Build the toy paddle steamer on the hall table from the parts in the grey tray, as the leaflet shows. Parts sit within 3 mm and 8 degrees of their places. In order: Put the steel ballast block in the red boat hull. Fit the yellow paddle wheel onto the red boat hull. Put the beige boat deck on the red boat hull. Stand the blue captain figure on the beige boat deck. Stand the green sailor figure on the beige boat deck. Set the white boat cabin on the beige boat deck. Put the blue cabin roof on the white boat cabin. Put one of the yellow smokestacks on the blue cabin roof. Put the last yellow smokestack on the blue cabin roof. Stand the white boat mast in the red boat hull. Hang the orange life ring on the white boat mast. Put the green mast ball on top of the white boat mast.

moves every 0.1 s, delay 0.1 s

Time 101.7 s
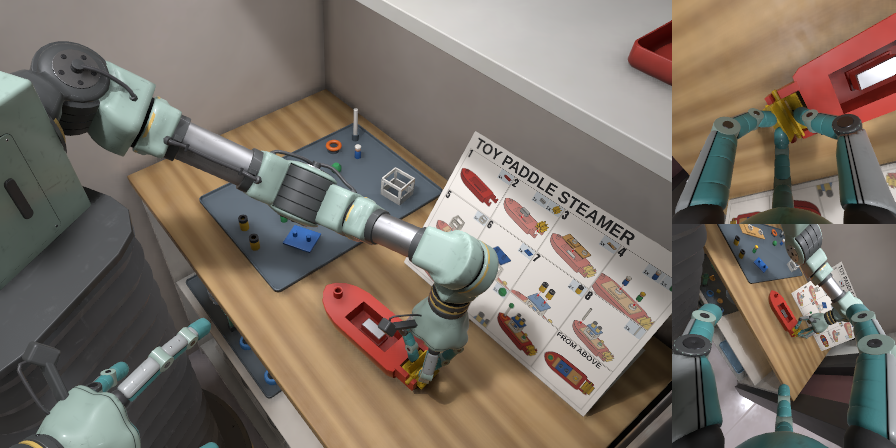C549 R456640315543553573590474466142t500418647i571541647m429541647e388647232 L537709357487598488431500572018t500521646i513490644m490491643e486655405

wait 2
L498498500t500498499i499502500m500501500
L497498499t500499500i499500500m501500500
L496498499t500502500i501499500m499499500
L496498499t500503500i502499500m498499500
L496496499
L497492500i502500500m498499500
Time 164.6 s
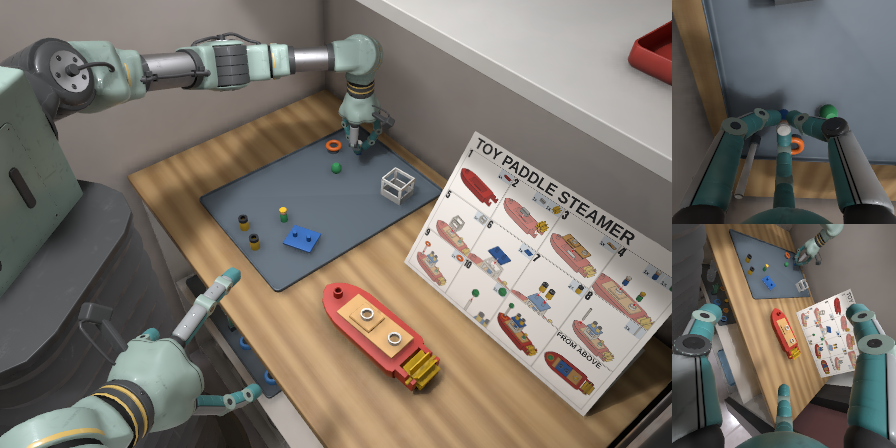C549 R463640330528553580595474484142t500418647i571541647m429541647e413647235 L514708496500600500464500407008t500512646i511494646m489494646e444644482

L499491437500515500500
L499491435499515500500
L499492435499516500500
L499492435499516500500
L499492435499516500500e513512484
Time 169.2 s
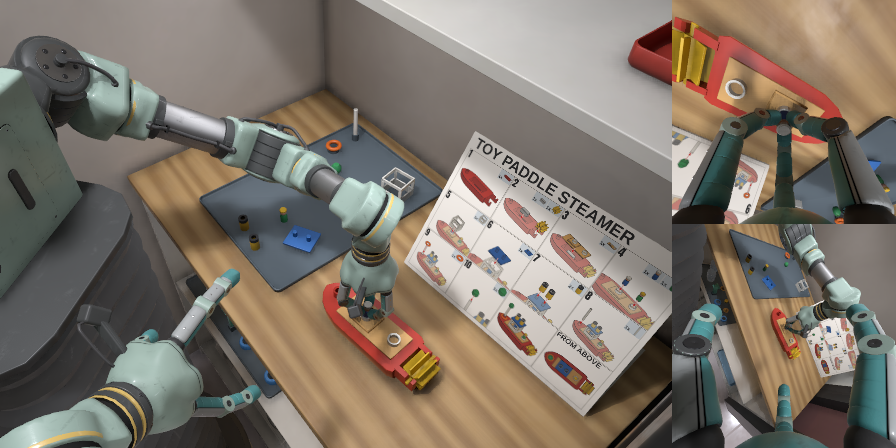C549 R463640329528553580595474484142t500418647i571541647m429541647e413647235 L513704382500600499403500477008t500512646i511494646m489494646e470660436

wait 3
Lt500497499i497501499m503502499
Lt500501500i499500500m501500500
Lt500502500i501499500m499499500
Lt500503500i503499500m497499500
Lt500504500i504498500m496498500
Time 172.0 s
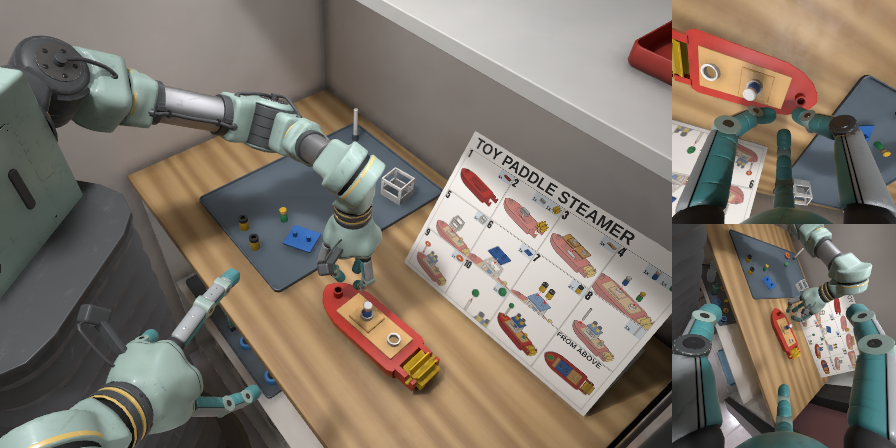C549 R463640330528553580595474484142t500418647i571541647m429541647e413647235 L506694394500600499400500502022t500519647i517490646m484491646e468654449

L473506542501523500500e469509532
L473505542501523500500e468506532
L473506542501523501500e466505531
L473505542500523501500
L472506542501523500500
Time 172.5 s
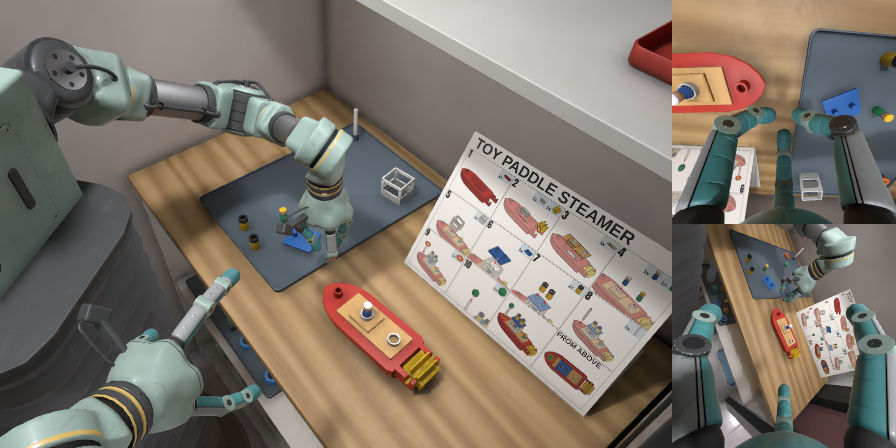C549 R463640330528553580595474484142t500418647i571541647m429541647e413647235 L493697415500600499408500539022t500519647i517490646m484491646e451657468

L472505542501523500500
L472506542501523500500e459503525
L473505542500523500500e457504522
L473506541500523500500e455505519
L473506541501523500500e455504517
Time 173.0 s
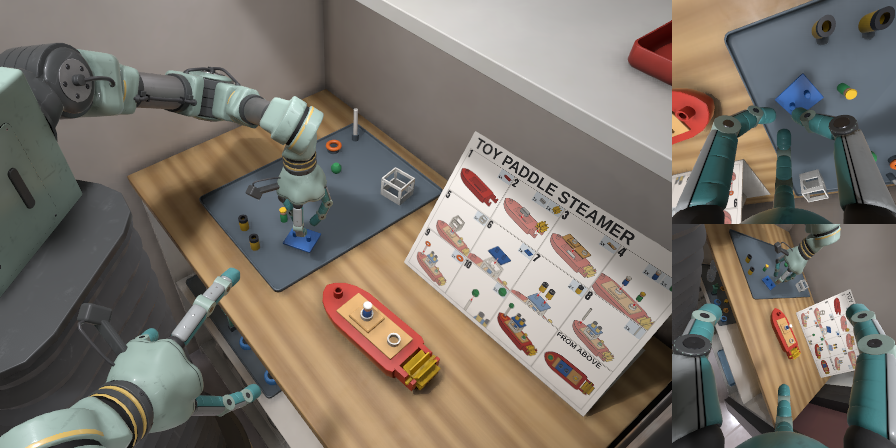C549 R463640330528553580595474484142t500418647i571541647m429541647e413647235 L483700431500600499424500565022t500519647i517490646m484491646e436658478

L473506541501523500500e455505513
L475506538501522500500e457508508
L478507533501519500500
L483508524501514500500
L490509514501508500500
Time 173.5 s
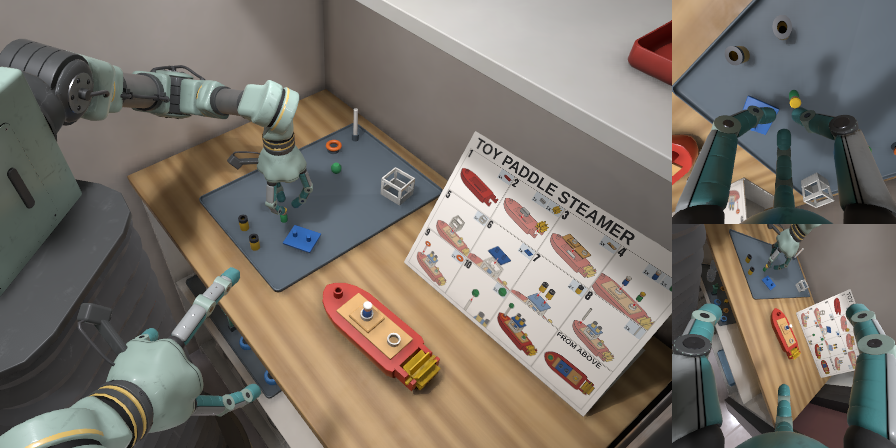C549 R463640330528553580595474484142t500418647i571541647m429541647e413647235 L473703448500600500449500586022t500519647i517490646m484491646e416661483

L495508506
L498505501
L499503500
hold
hold
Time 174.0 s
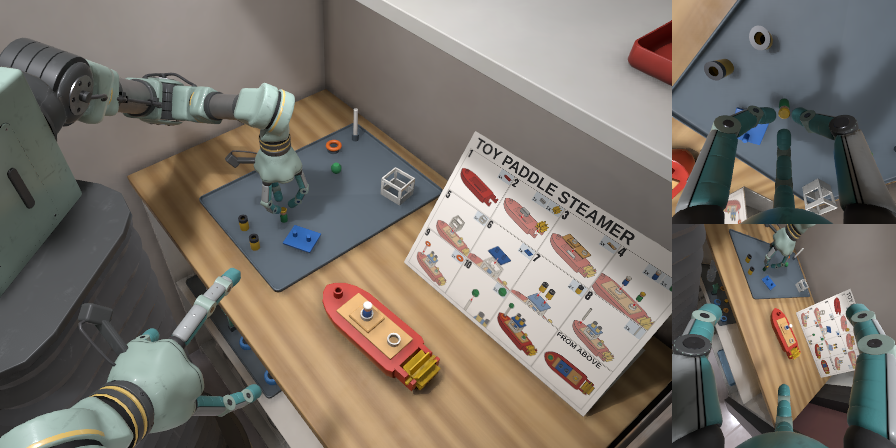C549 R463640330528553580595474484142t500418647i571541647m429541647e413647235 L472707451500600500453500588022t500519647i517490646m484491646e411664482

hold
hold
hold
L499499499
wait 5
L498499499
hold
hold
hold
L499503500
L499508500
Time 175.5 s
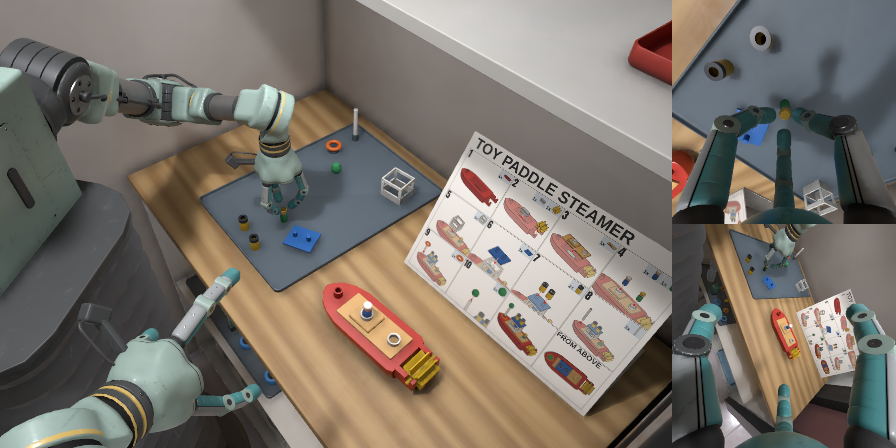C549 R463640330528553580595474484142t500418647i571541647m429541647e413647235 L471707450500600500453500588022t500519647i517490646m484491646e411664482

L499515500e496518486
L499518499e494521482
L499516499e495519483
L499510500
L499505500
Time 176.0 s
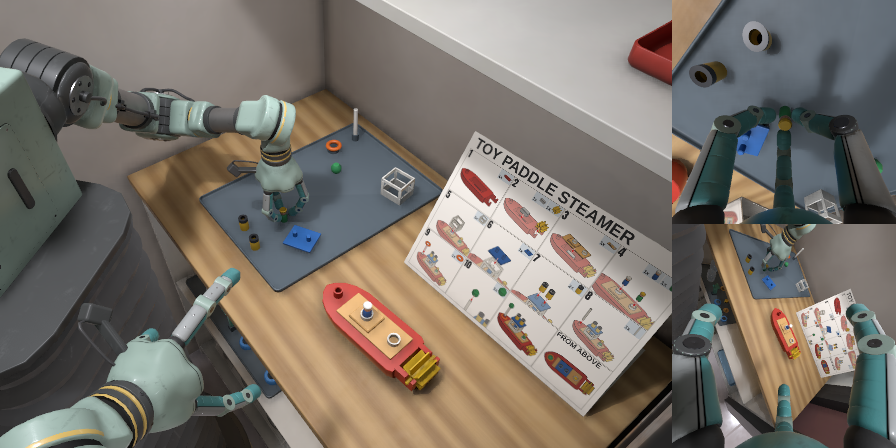C549 R463640330528553580595474484142t500418647i571541647m429541647e413647235 L472713450500600500453500588022t500519647i517490646m484491646e408671476

hold
hold
Lt500496500i497502500m503502500
Lt500495500i496502500
Lt500495500i496502500m503502500
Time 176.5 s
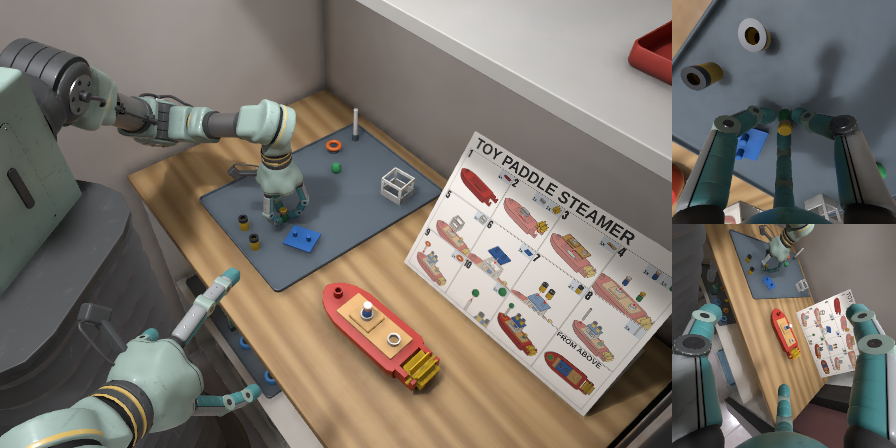C549 R463640330528553580595474484142t500418647i571541647m429541647e413647235 L472715450500600500453500588019t500517647i516491646m485491646e408672475

Lt500495500i496502500m504502500
Lt500495500i496502500
Lt500495500i496503500m504502500
Lt500498499i498501499m501501499
Lt500496497i494504496m506504496
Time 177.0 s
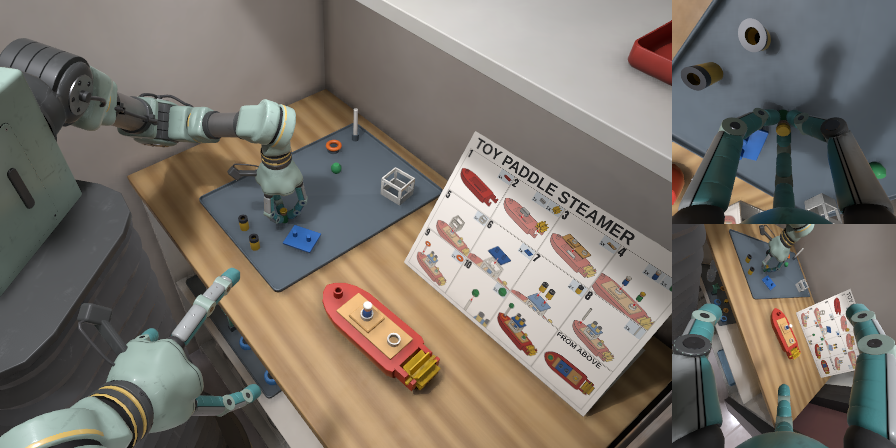C549 R463640330528553580595474484142t500418647i571541647m429541647e413647235 L472714450500600500453500588010t500512648i512493647m488493647e408672475

Lt500495496i493504495m507504495
Lt500493497m508504496
L499498500m507504497
L499495500t500494498i493504497
L499492500
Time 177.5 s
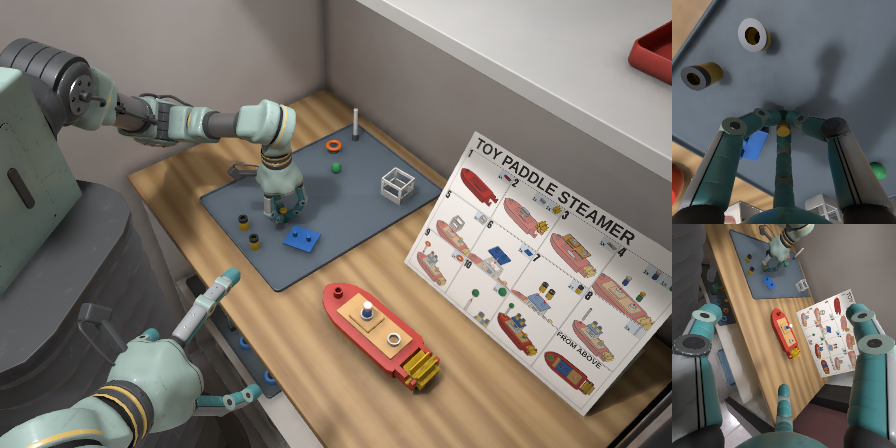C549 R463640330528553580595474484142t500418647i571541647m429541647e413647235 L472715450500600500453500588009t500511647i511493646m489493646e408672475

L499487499
L499484499
L499486500
hold
hold
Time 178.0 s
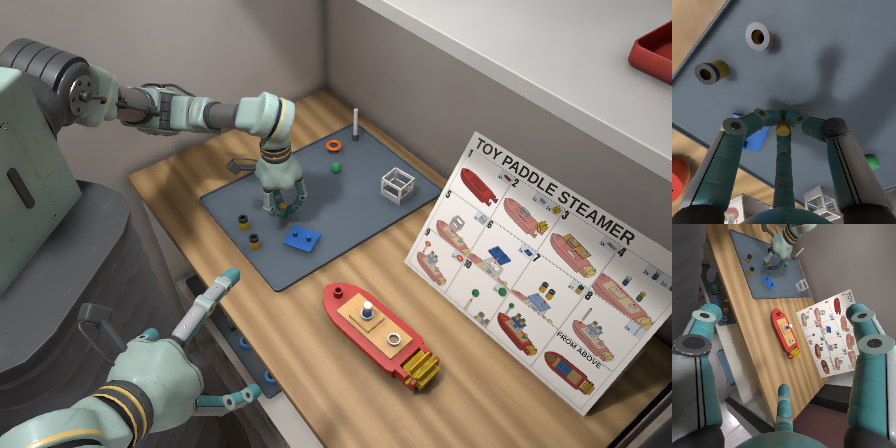C549 R463640330528553580595474484142t500418647i571541647m429541647e413647235 L472710450500600500453500588009t500511647i511493646m489493646e410667480

hold
L500492498
L502485494e513489507
L512481481e529486507
L521482466e546487500
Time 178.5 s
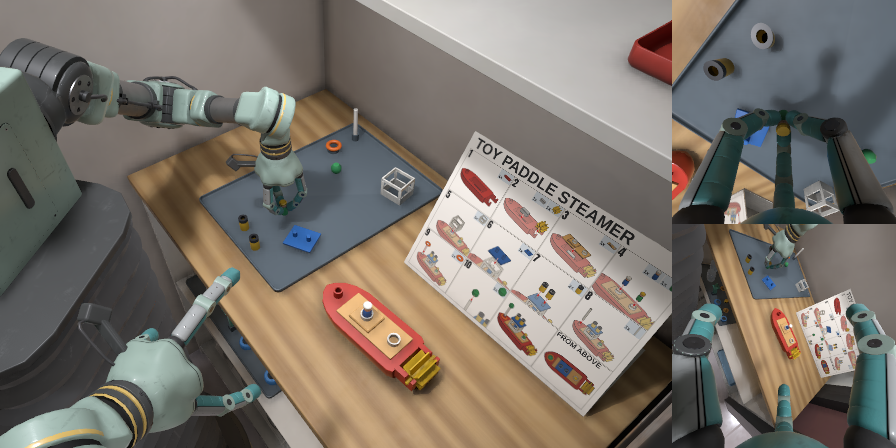C549 R463640330528553580595474484142t500418647i571541647m429541647e413647235 L473706448500600500453500588009t500511647i511493646m489493646e413664481

L530484455e558489492
L533484450e562491484
L534485448e563490479
L533485448e562489475
L533485448499501500500
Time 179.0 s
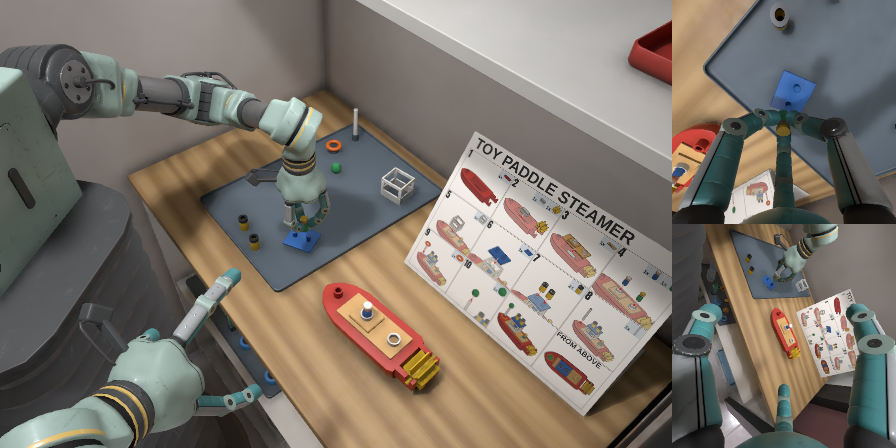C549 R463640330528553580595474484142t500418647i571541647m429541647e413647235 L487700427500600501453499588009t500511647i511493646m489493646e439659475

L533484448e557488466
L533484448
L534485448500500500500
L533485448e548487455
L534485448500500500500e545486453
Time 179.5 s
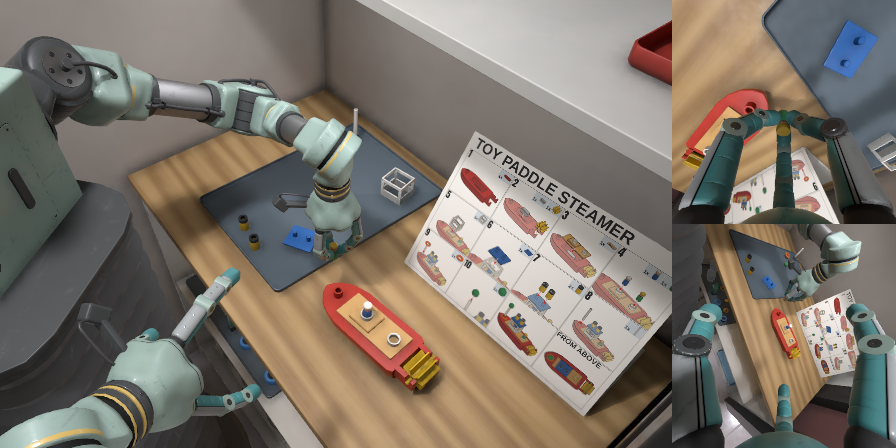C549 R463640330528553580595474484142t500418647i571541647m429541647e413647235 L502694404499600501454499589009t500511647i511493646m489493646e462654459

L533484448e540487450
L533485448e537486448
L533485448e534484446
L533486450
L530491454
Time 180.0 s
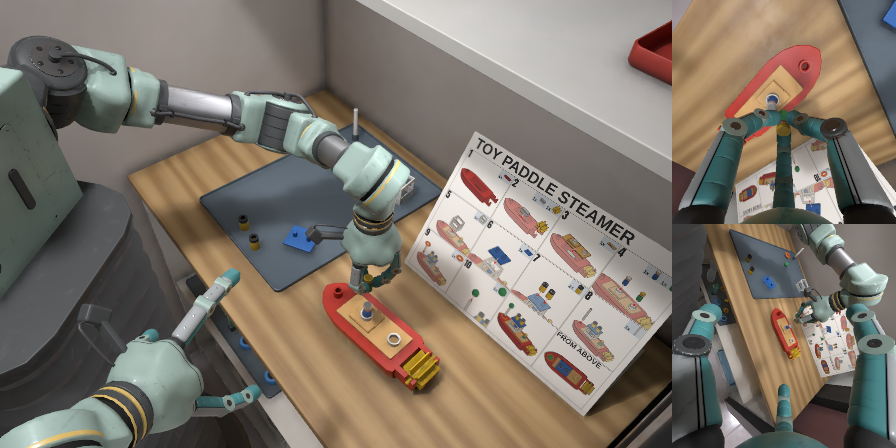C549 R463640330528553580595474484142t500418647i571541647m429541647e413647235 L515689384498600501454498589009t500511647i511493646m489493646e475648442

L525498460500500500500
L517511472
L510521483
L504530493
L501531498e488525485
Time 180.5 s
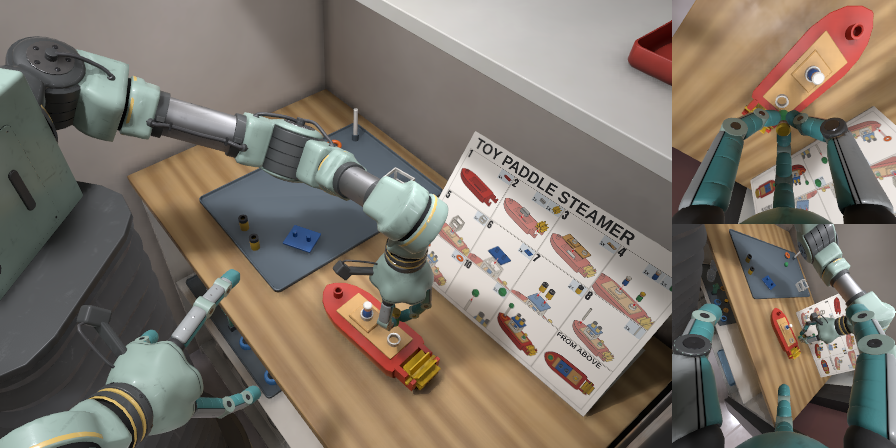C549 R463640329528553580595474484142t500418647i571541647m429541647e413647235 L524694369498600501454498589009t500511647i511493646m489493646e480649421

L499524500
L498514500
L499505501
L499502501
hold
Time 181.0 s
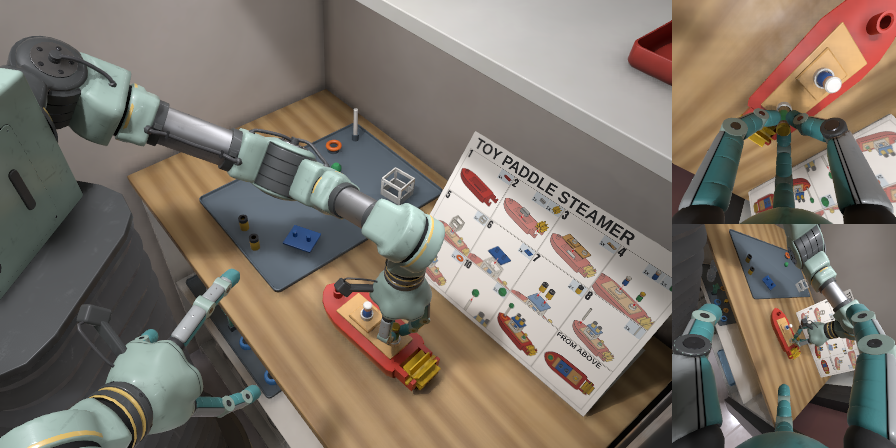C549 R463640329528553580595474484142t500418647i571541647m429541647e413647235 L524701369498600501454498589009t500511647i511493646m489493646e477654419

hold
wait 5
L498498502
hold
hold
L499498501
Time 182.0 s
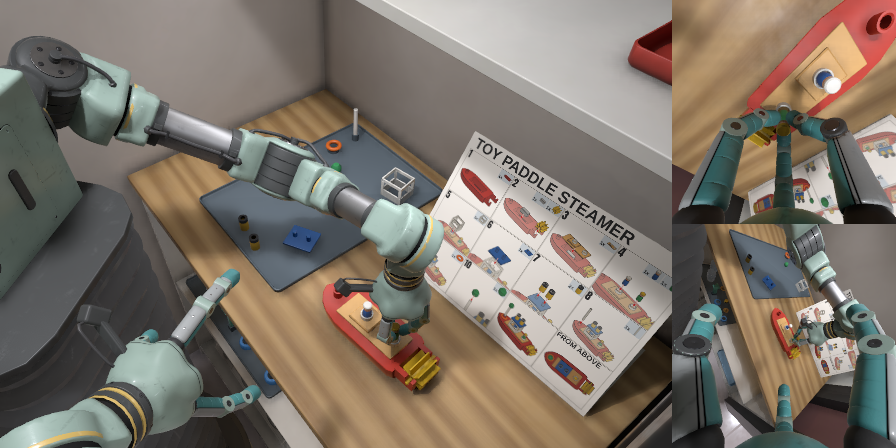C549 R463640329528553580595474484142t500418647i571541647m429541647e413647235 L524701369498600501454498589009t500511647i511493646m489493646e477654419

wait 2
L499500501
L499503501
L499506501
L499507501
L499506501
